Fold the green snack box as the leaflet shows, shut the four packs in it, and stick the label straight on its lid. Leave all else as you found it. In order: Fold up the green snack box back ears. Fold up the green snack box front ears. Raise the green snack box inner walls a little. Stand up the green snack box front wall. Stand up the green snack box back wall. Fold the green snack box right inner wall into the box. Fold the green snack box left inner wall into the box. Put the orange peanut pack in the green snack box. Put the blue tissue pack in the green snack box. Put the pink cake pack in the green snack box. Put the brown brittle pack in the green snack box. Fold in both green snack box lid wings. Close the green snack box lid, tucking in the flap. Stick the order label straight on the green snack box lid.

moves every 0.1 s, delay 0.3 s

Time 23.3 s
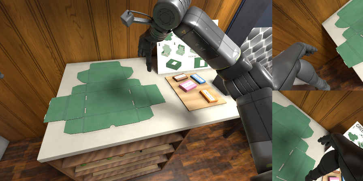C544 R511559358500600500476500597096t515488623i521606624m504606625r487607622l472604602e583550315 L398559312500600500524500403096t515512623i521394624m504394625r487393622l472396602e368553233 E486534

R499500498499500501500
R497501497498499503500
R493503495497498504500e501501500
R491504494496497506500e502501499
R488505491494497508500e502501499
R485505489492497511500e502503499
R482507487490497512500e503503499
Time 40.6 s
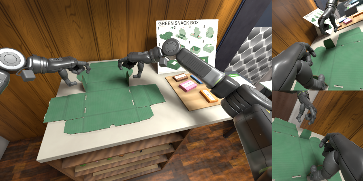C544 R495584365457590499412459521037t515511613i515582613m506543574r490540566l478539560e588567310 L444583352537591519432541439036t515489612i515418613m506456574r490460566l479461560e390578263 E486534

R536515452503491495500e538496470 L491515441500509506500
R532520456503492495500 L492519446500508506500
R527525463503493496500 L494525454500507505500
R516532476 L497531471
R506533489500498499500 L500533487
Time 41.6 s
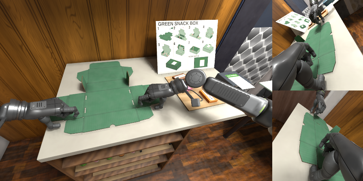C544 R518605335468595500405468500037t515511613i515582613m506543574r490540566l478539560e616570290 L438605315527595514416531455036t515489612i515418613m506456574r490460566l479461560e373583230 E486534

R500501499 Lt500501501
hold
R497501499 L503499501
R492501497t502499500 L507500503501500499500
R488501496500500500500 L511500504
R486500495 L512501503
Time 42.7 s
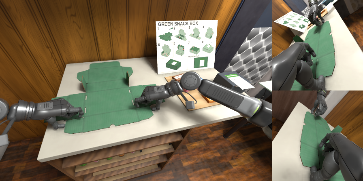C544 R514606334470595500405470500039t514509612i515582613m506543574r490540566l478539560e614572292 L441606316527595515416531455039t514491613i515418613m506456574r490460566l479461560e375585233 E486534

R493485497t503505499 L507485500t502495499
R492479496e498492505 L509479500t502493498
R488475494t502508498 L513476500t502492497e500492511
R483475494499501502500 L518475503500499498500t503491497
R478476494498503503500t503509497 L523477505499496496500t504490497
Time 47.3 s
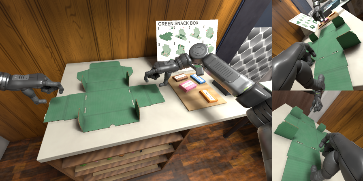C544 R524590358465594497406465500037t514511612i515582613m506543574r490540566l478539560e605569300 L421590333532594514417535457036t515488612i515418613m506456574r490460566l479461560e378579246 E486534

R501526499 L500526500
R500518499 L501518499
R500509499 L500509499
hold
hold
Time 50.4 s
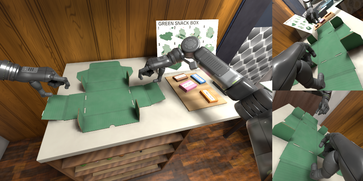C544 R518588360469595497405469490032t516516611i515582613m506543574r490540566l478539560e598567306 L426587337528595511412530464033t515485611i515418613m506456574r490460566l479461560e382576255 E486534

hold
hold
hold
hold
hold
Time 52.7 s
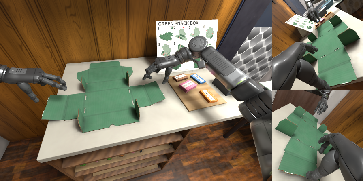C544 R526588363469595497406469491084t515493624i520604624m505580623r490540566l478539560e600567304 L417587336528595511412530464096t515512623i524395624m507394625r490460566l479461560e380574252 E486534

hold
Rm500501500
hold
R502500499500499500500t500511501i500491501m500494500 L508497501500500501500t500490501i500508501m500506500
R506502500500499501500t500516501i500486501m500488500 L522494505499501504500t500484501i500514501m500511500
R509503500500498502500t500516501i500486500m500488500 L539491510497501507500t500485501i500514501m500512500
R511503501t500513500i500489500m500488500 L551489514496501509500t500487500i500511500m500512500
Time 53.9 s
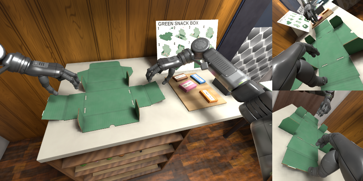C544 R529589363467594496406467489068t515507624i523588625m506591625r490540566l478539560e601568304 L432585340519598507409520464068t515494624i524412626m507409625r490460566l479461560e387571263 E486534

R505510499500499501500t501514499i500492500m500493499r500500498l501501498 L554512523497500507500t501487497i499507498m500507498r500500498l500500498
R505509499t500501500i500499500m500499500r500500499l501500500 L547517520498500506500t500499500i500503500m500504500r499500500l501500500
R505509499500499501500t500497500m500499500r500501500 L538525516499500505500t500493499i500507499m500506499r500500499l500500499
R503508499500499501500r500500501 L524534510500500504500t501483496i499512498m499510498r500499498l500499498
R500508499 L511536504t499500500i500501500m500501500r500500501l500500501
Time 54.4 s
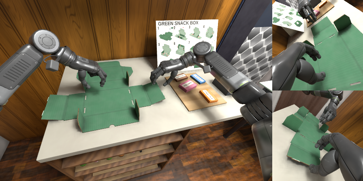C544 R533592363465594495407465486051t515515624i523580625m506581625r490540566l478539560e601569303 L458587350504600501407504463041t515480624i524425626m507423625r490460566l479461559e404565279 E486534

R498508499 L502533500t499507501i501496501m500498501r500500501
R498508498 L499526498t499513503l500500502
R498507498 L499518498
R498507498 L500515499
R499506499 L498516498i500497501
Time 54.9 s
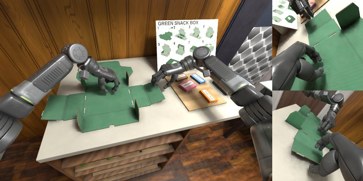C544 R534598363463593494408463485051t515514624i523579625m506579625r490540566l479539560e601571302 L472602356497600499407497463024t515471623i523432625m506431624r490460566l479461559e414570283 E486534

L498517498i500496501m500499501
Li500495501
R498499501 Li500494501
Lm500498501
Li501493502
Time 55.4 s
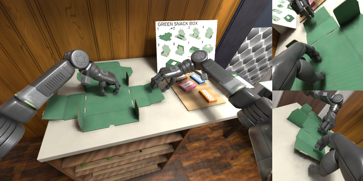C544 R534601364463593495408463485051t515514624i523579625m506579625r490540566l479539560e600573303 L472605357498600501407499463032t515478624i523432625m506429625r490460566l478461560e414572284 E486534

Lt501499500i501492502
R499498501 Li501491502
Lm500497501
Li501490502
Li501489503m501497502
hold
Li501488503
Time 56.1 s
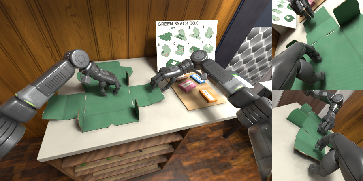C544 R534601364463593495408463485051t515514624i523579625m506579625r490540566l479539560e600573303 L472605357498600501407499463032t515478624i523432624m506430625r490460566l478461560e415572284 E486534

R498499500 Li501487502m500496502
R492503499499500500500 Lt501499501i501486502
R486506498
R482503496 L498517499i501485501
R482495496500500501500 Lm500496501
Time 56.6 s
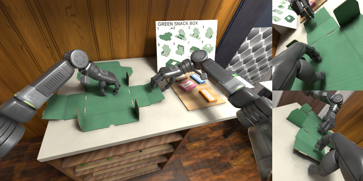C544 R534601364463593495408463485051t515514624i523579625m506579625r490540566l479539560e600573303 L472605357499600501407500463032t515478624i524432625m506429625r490460566l478461560e414572284 E486534

R485486497500500502500 Lt501500500i501485501
R487479498e499492503
R486471498499500502500t500501500e499489504 Lt501501500
R482467496499500502500e497488505 Li501487502
R476465495499500503500 Lt501501500
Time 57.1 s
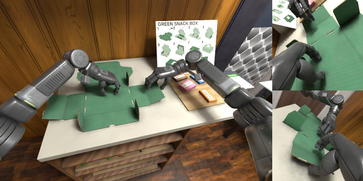C544 R526599362462592494409461486051t515513624i523579625m506579625r490540566l479539560e598574304 L472605357498600501407499464033t515477625i524429625m507428625r490460566l478461560e415572284 E486534

R473466494500500503500
R470469493500500503500
R467471492500500503500t499503500 Lt501501500
R464475492499500503500
R462480492499500503500e486494509
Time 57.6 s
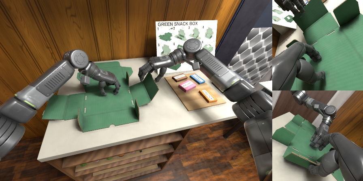C544 R517586360459591493410458486052t515513624i523579625m506579625r490540566l479539560e596569307 L472605357499600501407499464034t515477624i524429625m506428625r490460566l478461560e415572284 E486534

R464485492 Lt501501500
R468490493500500502500t500503500
R480494495
hold
hold
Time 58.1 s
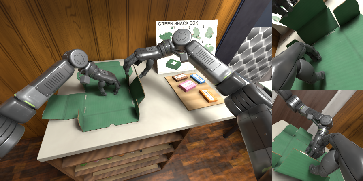C544 R499573356455589492412454486051t515514624i523579625m506579625r490540566l479539560e590566311 L472605357500600501407500464034t515477624i524429625m506428625r490460566l478461560e415572284 E486534

Li500486502
hold
Lt501502501
R500501501 L499517498498499503500
R500502501 Lt500502501m500497501
Lm500498501
hold
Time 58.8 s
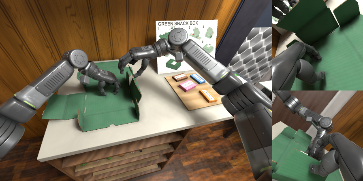C544 R496572355454589493413453486050t515515624i523579625m506579625r490540566l479539560e588566312 L472605357500600501407500464034t515478624i524429626m506428625r490460566l478461560e415572284 E486534

Rt501500501
Li501485501
hold
Rt500499500 Lm500499501
R503499494500502500500t500501499i500495500m500495500 Lt501503500
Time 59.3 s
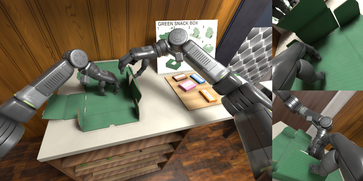C544 R496573355454589493413453486049t515516625i523579625m506579625r490540566l479539560e588566312 L472605357500600500407500463034t515477625i523429626m506428626r490460566l478461560e415572284 E486534

R508497481500505499500i500489500m500489500
R513496468503507497500i500488500m500488500
R515497459507505494500t501505500i500501500m500501500 Lm500499501
R514500457512503491500t501508499i500504499m500504499r500500498l500500498e535486479
R511504459515500490500t501512499i500500499m500501499e528485482
R509506462516498489500r500500498e522486485 Li502484501
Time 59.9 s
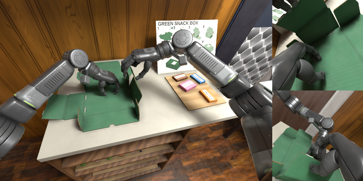C544 R498572350455589495412454490042t515516624i523572625m506572625r490540566l479539560e595566308 L472605357500600500407500463034t515478624i523429625m506428625r490460566l478461560e415572284 E486534

R508508463516497489500r500501498l500501499e517490487
R508508464516497489500t500504499i500497500m500497500l500501499e515489488
R508508464516497490500t499498501i500501501m500500501r500500502l500500502
R506513468515497490500t499499501i500498501m500497501
R504523476514497491500i500500501m500500501
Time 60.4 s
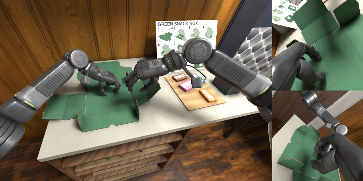C544 R504574332469594516406471484029t516527623i523570625m506571624r490540564l479539558e608560300 L472605357500600501407500463034t515478624i524429625m506428625r490460566l478461560e414572284 E486534

R500530489510498493500t501516496i499491498m500492498r500500499l500500499
R498532502t500500501i500498500m500498500r500500501l501500500
R496524508t501506499i500495499m500496499r500500499l500500499 Lm500500501
Rt499492502i501503501m500502501r500500501l500500501 Lt501503501
hold
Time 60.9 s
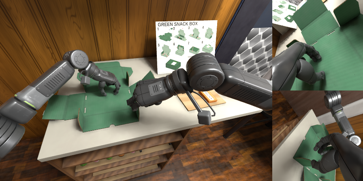C544 R508583318483590540404493474023t515530624i523567625m506567625r490540566l479539559e613559296 L472605358499600501407500463034t515478624i524429625m506428625r490460566l478461560e415572284 E486534

R499500501
hold
hold
hold
Li501486502
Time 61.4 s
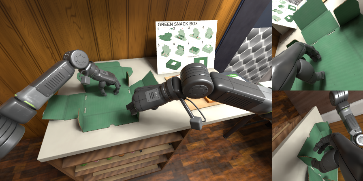C544 R507589320484590541404494474024t515528624i524566625m506566625r490540566l478539560e612562297 L472605357499600501407499463035t515478624i524428625m506428625r490460566l478461560e415572284 E486534

R499499501
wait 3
R499505503t500504500i500497500m500498500 Li501486501
R499511506500500499500t500506500i500495500m500496500 Lm501500500
R499515507i500495500m500496500 Lt501502500
R499515507t500505500i500495500m500496500
R499515507t500504500i500495500m500496500 Li501487501
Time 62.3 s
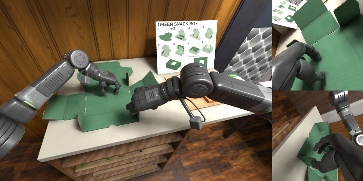C544 R507589320484590541404494474024t515528624i524566625m506566625r490540566l478539560e612562297 L472605357500600501407500463035t515478625i524428626m506428626r490460566l478461560e415572284 E486534

R499513507t500504500i500495500m500496500
R499508505501500500500t500505500i500494500m500495500 Lm499500500
Rt500505500i500494500m500495500
R500501501t500505500i500494500m500495500
R500500502499500499500t500500499i500498500m500495500
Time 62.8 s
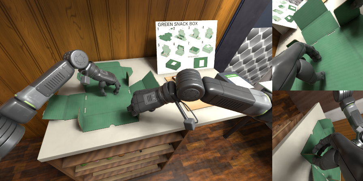C544 R507596323485590541404495474010t515535624i524559626m506560625r490540566l478539560e611565297 L472605357500600501407500463035t515478624i524428625m507429625r490460566l478461560e415572284 E486534

R499497505496500498500t500500499m500495500 Li501488502
R498494509491500498500t502515495i498492497m500496498r500500499l501500499
R496491513487500497500t503528488i496486494m499492494r500500497l501500497 Lm500499500
R495489516484500496500t504537482i495482492m499488491e482493517
R494489519483500495500t504534483m499486491r500500497e478492519 Li501488501
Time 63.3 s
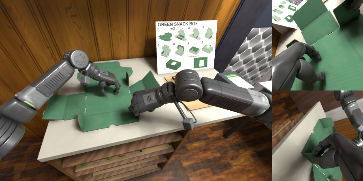C544 R507597324486591540404496474001t515537625i524554626m506553626r490540566l478539560e611565297 L472605357500600501407500463035t515478624i524428625m506429625r490460566l478461560e415572284 E486534

R494489522482500496500t503532483i495481491r500500497l501500497
R494491523482501496500t503531484 Lm500501500
R494494524481501496500r500500497
R494496525482501495500r500500497l500500498
R494498526482500495500
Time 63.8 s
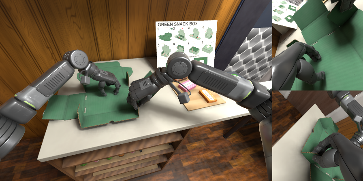C544 R505593329491598519403496475000t516542624i524553626m505554625r490540563l479539557e602562305 L472605357500600501407500463035t515478624i524428626m506428625r490460566l478461560e415572284 E486534

R494501525482500495500
R494503525482500495500t502532483m504485491r499501498l500501498 Lt502501501i502489502
R494506525483501495500
R494507524484501496500
R496506516490501497500t500532483r500502499l500501499 Li502490501
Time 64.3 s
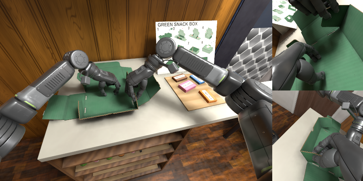C544 R503591338499599484403495476000t516541624i525553626m501553625r491540559l479539553e588562313 L472606358500600501407500463035t515478624i523428625m506429625r490460566l478461560e415573284 E486534

Li501490501
R500502503500500499500
R500501503501500500500 Lt501502500
Lt501502500i501491501
Rt499531484m500485491r500501499l500501500
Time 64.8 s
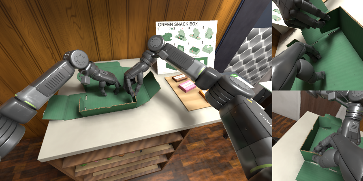C544 R501592345504592462403495478000t517542624i525553626m505554625r490542556l478541551e575563317 L472606358499600500407500463034t516477625i524428626m506429625r490460566l478461560e415572284 E486534

R500500501500500500500
hold
Rm502484490 Lt500501500
hold
Rt499529486i495483492 Li501491501m501499500
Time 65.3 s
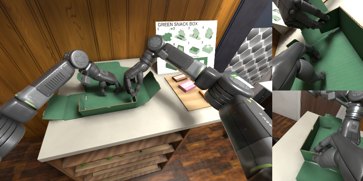C544 R501592345504592462403495478000t516541624i525553626m503554625r490543556l478542551e574563318 L472606358499600500407500463035t515478624i524428625m506429625r490460566l478461560e415572284 E486534

Rt499513495i498492497m500493497 L498517498
Rt499500500i501500500m498500500
Rt500499500i501501500m498501500
Rt500499500i500502500m498502500 Lt500496500i500499501m500502500
Rt500499499i499502499m499502499 Lt500491499i499503500m499504499r500500497l501500498
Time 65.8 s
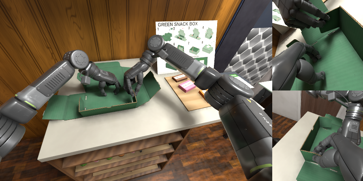C544 R501592345504592461403495478000t516541624i524553626m505554625r490543556l478542551e574563318 L472606358499600500407500463035t515478624i524428625m507429625r490460566l478461560e415572284 E486534

Rt499497499i500504499m499504499 Lt501487497i499506499m499506498
Rt499490499i499510499m500510500r500498504l500498504 Lt501487498m499504499r500500497l501500497
Rt499486500i499514500m501515501r500499504l500499503 Lt501490498i500504500m500501500r500500497
Rt499486500i499514500m502515501r500498507l501498506 Lt500499500m500498501r500500497l501500498
Rm503508500l500500503 Lt500502501i500501501m500497501r500500497l500500498
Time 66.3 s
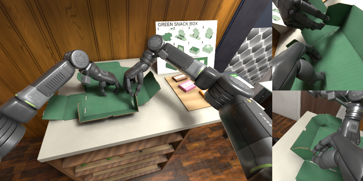C544 R501592345504592462403495478004t516538624i525556625m503557625r490543556l478542551e574562317 L472606357499600500407499463032t515477624i524428625m506432624r490460564l479461558e415572284 E486534

Ri500504500m502502500r500500504l500500503 Lt500503501l500500498
Rr500500502l500500502 Lt500504501i500500501m500497501r500499499l500499499
Rr500500502 Lt499505501i500499501r500499500
Rm501500500 Lr500499502l500500501
R499492503501500500500r500500502l501500501 Ll500501502
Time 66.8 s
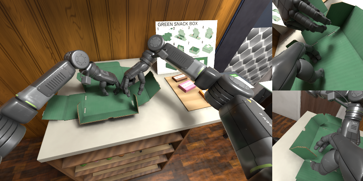C544 R501592345504592462403495478036t515522624i524572625m505573625r490541563l478540557e574562317 L472606357500600500407500463024t516470623i524431624m506432624r490460560l479460555e415572284 E486534

R498482508 Lt500506501r500500503l500501502
R497474506502504500500l500499501 Ll500500502
R496473500503509499500l500499501
R496478491505515497500 Li500498501r500500501
R496484485506518497500 Lm501497501r500500501l501500501
R496490480507519497500
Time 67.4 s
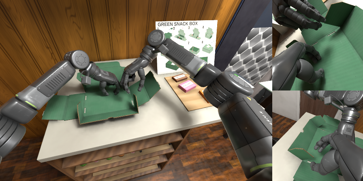C544 R501588347504593463403495478036t515522624i524573625m507572625r490541566l479540559e572560318 L473606357500600500407500463024t516471623i524431624m506432624r490459562l479461556e415572284 E486534

R496493479506519497500e531491489 Lr500500501
R496493479506519497500
R496493479506519497500
R495493479506519498500
R495493479506519498500
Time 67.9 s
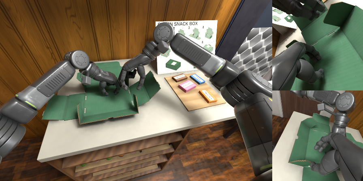C544 R499580341499596472400501507036t515521624i524573625m507572625r490541566l479539560e585556314 L472606357500600500407500463026t515472623i524431624m506432624r490459564l479460558e415572284 E486534

R494495480506519497500 Ll500500501
R493496481506519497500 Lm500498501
R492498482506519497500
R491499482506519497500
R490500483506519497500
